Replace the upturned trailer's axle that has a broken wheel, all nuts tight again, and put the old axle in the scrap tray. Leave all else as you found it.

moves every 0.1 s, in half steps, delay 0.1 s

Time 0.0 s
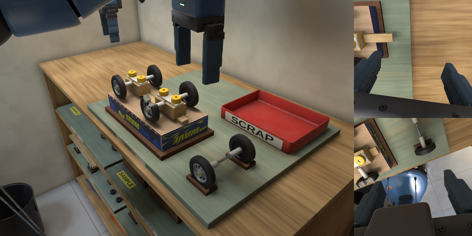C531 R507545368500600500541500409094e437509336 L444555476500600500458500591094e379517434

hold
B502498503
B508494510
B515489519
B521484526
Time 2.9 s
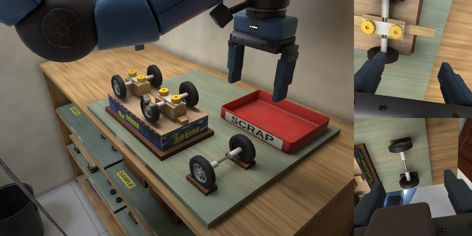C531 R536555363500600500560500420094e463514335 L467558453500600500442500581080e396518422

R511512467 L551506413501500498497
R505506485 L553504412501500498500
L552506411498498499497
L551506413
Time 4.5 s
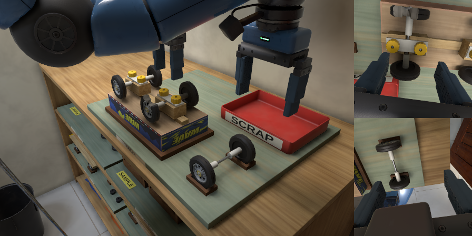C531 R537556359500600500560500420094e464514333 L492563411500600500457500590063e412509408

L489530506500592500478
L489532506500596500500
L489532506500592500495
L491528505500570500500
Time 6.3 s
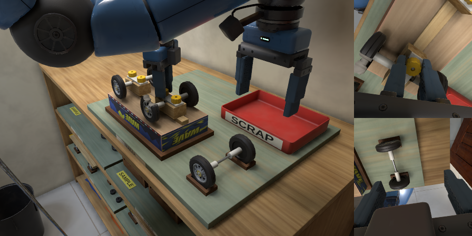C531 R537556359500600500560500420094e464514333 L489576412500600500543500590024e409512408

L500500500500400500500
L500500500500400500500
L500500500500402500500
L500500500498402499500
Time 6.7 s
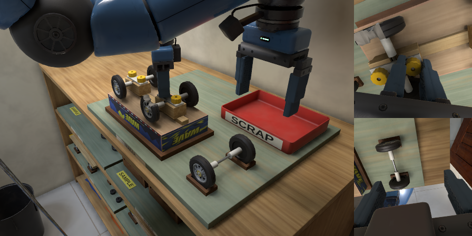C531 R537556359500600500560500420094e464514333 L489576412500600500470500595024e409512408

L500500500498400499500
L500500500500400500500
L500500500500402500500
L500500500500402500500
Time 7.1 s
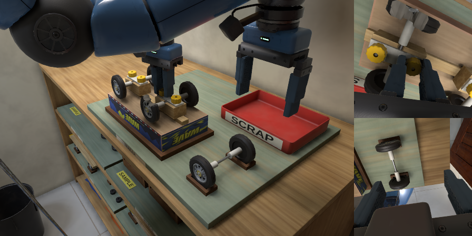C531 R537556359500600500560500420094e464514333 L489576412500600500413500549024e409511408

L500500500500400500500
L500500500500400500500
L500500500500402500500
L500500500501402498500
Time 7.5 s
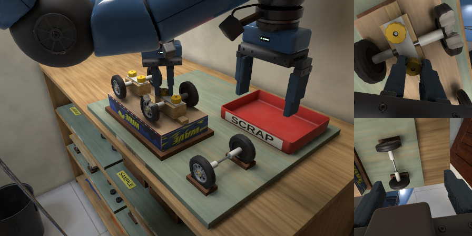C531 R537556359500600500560500420094e464514333 L489576412500600500403500476024e409511409

L500500500501400498500
L500500500500400500500
L500500500500402500500
L500500500500408500510
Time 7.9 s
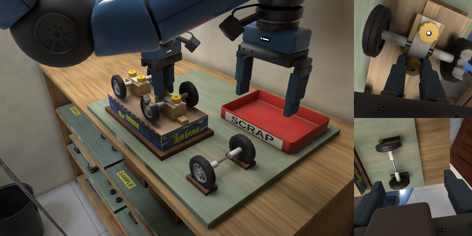C531 R537556359500600500560500420094e464514333 L489576412500600500446500416024e409511409

L500500500500442500500
L500500500500480500500
hold
hold
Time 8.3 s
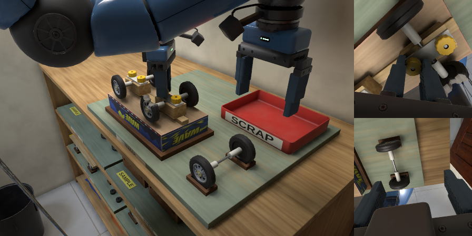C531 R537556359500600500560500420094e464514333 L489576412500600500479500402034e409511409

hold
L500498500500508500500
L500498500500546500500
L500500500501586498500
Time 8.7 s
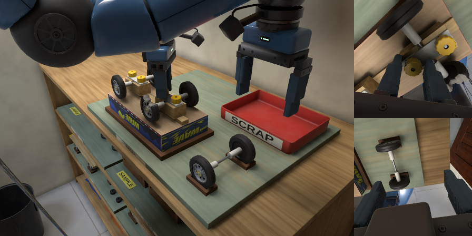C531 R537556359500600500560500420094e464514333 L489576412500600500472500404034e409511409

L498500499501604498500
L498500499500608500500
L500498500500608500500
L500498500500608500500
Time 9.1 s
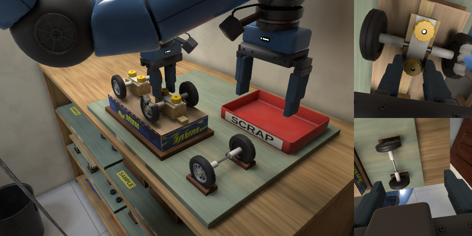C531 R537556359500600500560500420094e464514333 L489576412500600500412500452034e409512408

L500500500500608500500
L500500500500608500500
L500500500500606500500
L500500500500608500500
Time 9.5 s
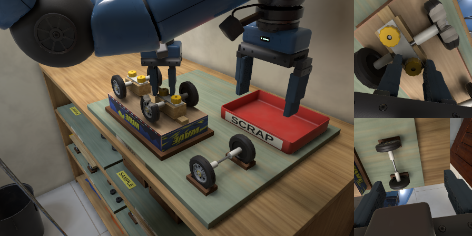C531 R537556359500600500560500420094e464514333 L489576412500600500405500532034e409512409

L500498500500608500500
L500498500500608500500
L498500499500608500500
L498500499502608501500
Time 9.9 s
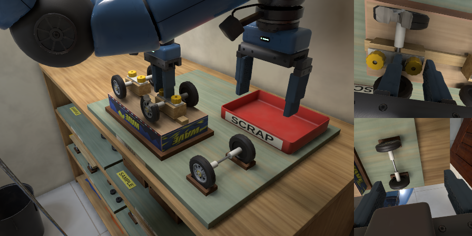C531 R537556359500600500560500420094e464514333 L489576412500600500459500591034e409511409

L500500500500608500500
L500498500500608500500
L499498502500606500500
L498500499500608500500
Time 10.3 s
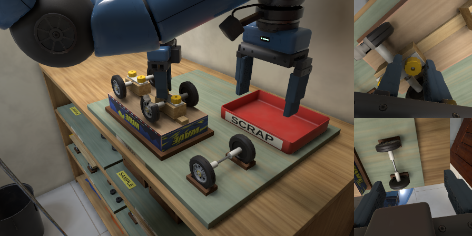C531 R537556359500600500560500420094e464514333 L489576412500600500539500592034e409511409

L500500500500608500500
L500500500500608500500
L500500500500608500500
L498500499500608500500
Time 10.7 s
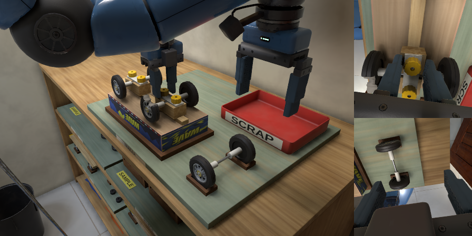C531 R537556359500600500560500420094e464514333 L489576412500600500594500534034e409511409

L500498500501608498500
L500498500501608498500
L498500499500608500500
L498500499500608500500
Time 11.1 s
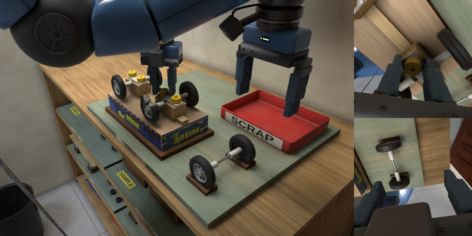C531 R537556359500600500560500420094e464514333 L489576412500600500589500454034e409512408

L500500500500606500500
L500500500500600500500
L500498500500562500500
L500498500500522500500
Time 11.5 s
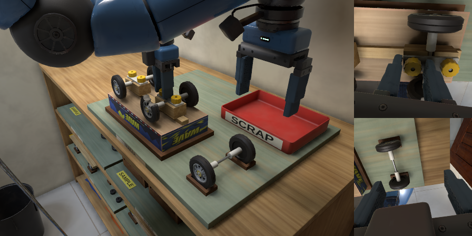C531 R537556359500600500560500420094e464514333 L489576412500600500534500406034e409512408

hold
L500500500500500500486
hold
hold
hold
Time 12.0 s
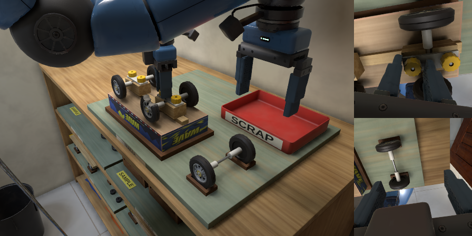C531 R537556359500600500560500420094e464514333 L489576412500600500530500405034e409511409

hold
hold
hold
L500498500500500500494
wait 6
L500496500500454500500
L500496500500408500500
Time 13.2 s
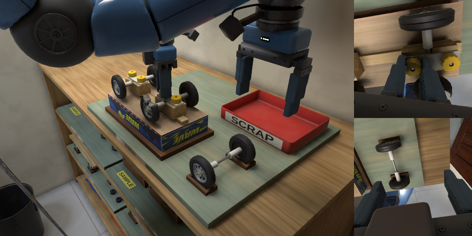C531 R537556359500600500560500420094e464514333 L489576412500600500534500406025e409511409

L500496500500392500500
L498496499500392500500
L498496499500392500500
L500496500500392500500
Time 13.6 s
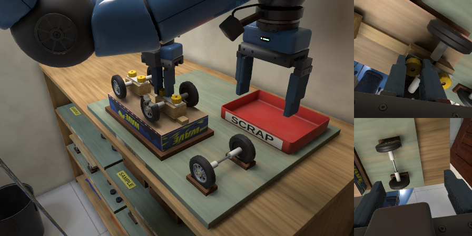C531 R537556359500600500560500420094e464514333 L489576412500600500592500460025e409512409

L500496500500392500500
L500496500500392500500
L500496500500392500500
L500496500500392500500
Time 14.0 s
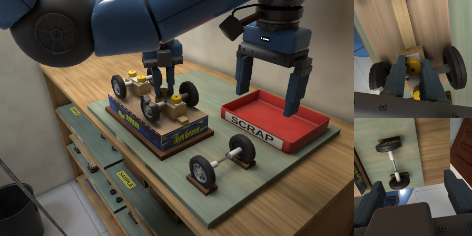C531 R537556359500600500560500420094e464514333 L489576412500600500591500540025e409512409

L500496500500392500500
L500496500500392500500
L500496500500392500500
L500496500500392500500
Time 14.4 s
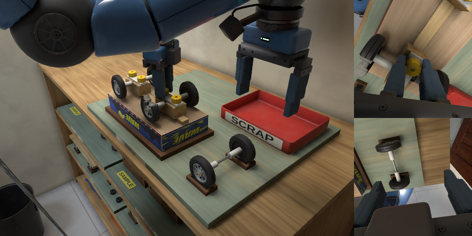C531 R537556359500600500560500420094e464514333 L489576412500600500532500595025e409511409

L500498500500392500500
L500498500501392498500
L500498500501392498500
L500496500500392500500
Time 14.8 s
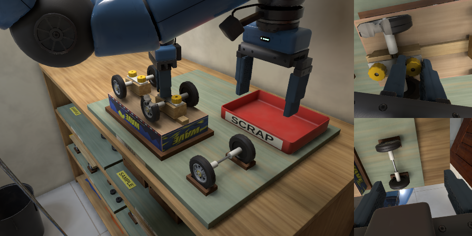C531 R537556359500600500560500420094e464514333 L489576412500600500453500588025e409512408

L500496500500392500500
L500496500500392500500
L500498500500392500500
L499498502500394500500
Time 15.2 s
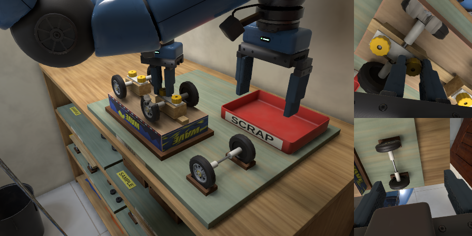C531 R537556359500600500560500420094e464514333 L489576412500600500403500525025e409511408

L499498502500392500500
L499498502500392500500
L499498502500392500500
L499496502500392500500
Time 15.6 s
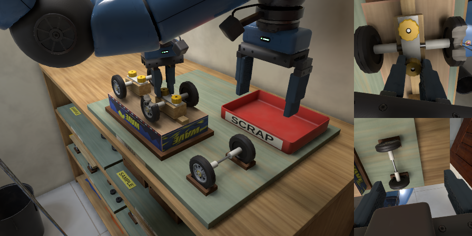C531 R537556359500600500560500420094e464514333 L489576412500600500415500447025e409511408

L499496502500392500500
L500498500500400500510
L498498499500438500500
L498498499500478500500
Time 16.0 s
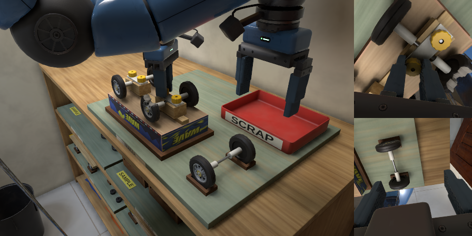C531 R537556359500600500560500420094e464514333 L489576412500600500475500403025e409511409

L500498500500496500500
hold
L497500501
L498500499500508500500
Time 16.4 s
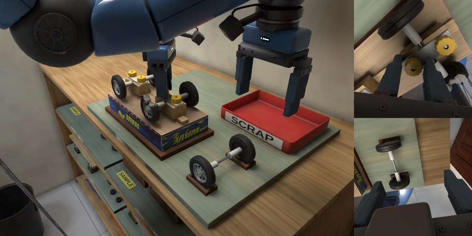C531 R537556359500600500560500420094e464514333 L489576412500600500479500402035e409511409

L498500499500546500500
L500498500500586500500
L500498500500604500500
L500500500500608500500
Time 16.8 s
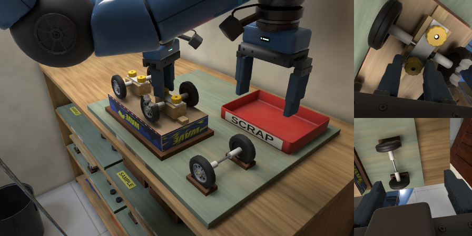C531 R537556359500600500560500420094e464514333 L489576412500600500431500427035e409511409

L498500499500608500500
L498500499500608500500
L500500500500608500500
L500498500500608500500
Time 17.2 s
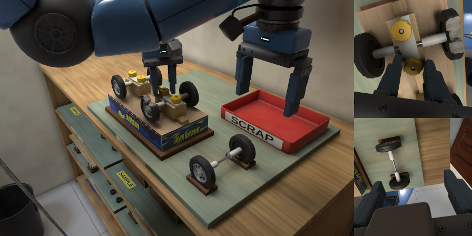C531 R537556359500600500560500420094e464514333 L489576412500600500400500501035e409512408

L500498500500608500500
L500500500500608500500
L500500500500606500500
L500498500500606500500
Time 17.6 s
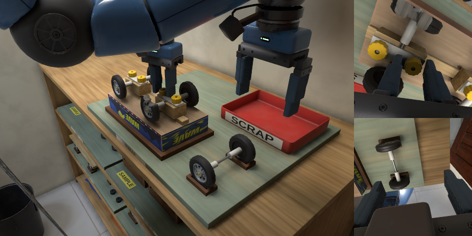C531 R537556359500600500560500420094e464514333 L489576412500600500432500574035e409511409

L498498499500608500500
L498500499500608500500
L500500500500608500500
L500500500500608500500
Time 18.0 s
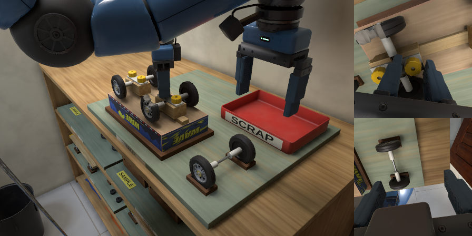C531 R537556359500600500560500420094e464514333 L489576412500600500508500600035e409512409

L500500500500608500500
L500500500500608500500
L500498500500608500500
L498498499500608500500
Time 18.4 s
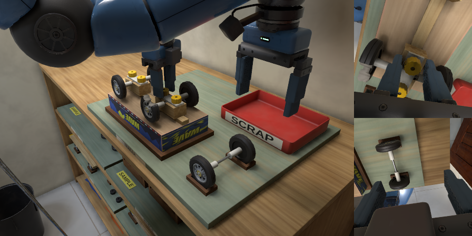C531 R537556359500600500560500420094e464514333 L489576412500600500579500562035e409511409

L498498499501608498500
L500500500501608498500
L500500500500608500500
L500500500500608500500
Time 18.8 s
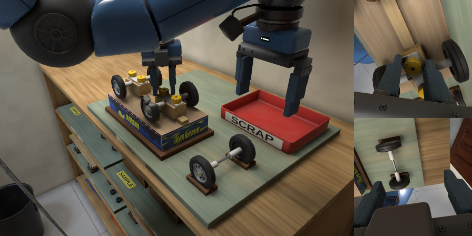C531 R537556359500600500560500420094e464514333 L489576412500600500599500484035e409511409

L500500500500608500500
L500500500500608500500
L500498500500608500500
L498498499500600500500
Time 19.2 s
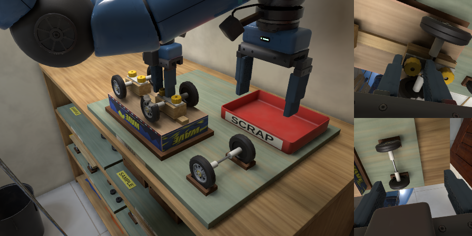C531 R537556359500600500560500420094e464514333 L489576412500600500555500417035e409511409

L498498499501562498500
hold
L500500500500502500500
L500500500500500500486
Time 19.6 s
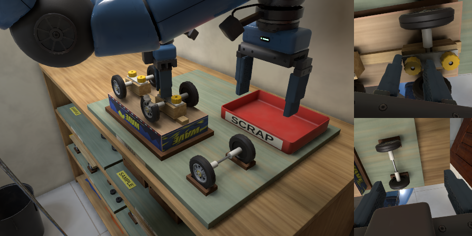C531 R537556359500600500560500420094e464514333 L489576412500600500530500405035e409512408

hold
hold
hold
hold
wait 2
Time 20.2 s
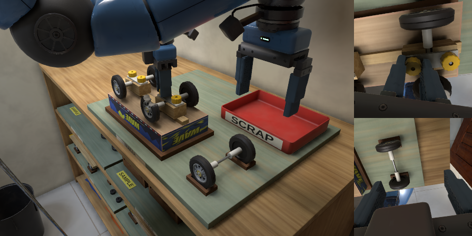C531 R537556359500600500560500420094e464514333 L489576412500600500531500405025e409512408

L500498500500500500494
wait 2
L500498500500454500500
L500498500500408500500
L500498500500394500500
L500498500500394500500
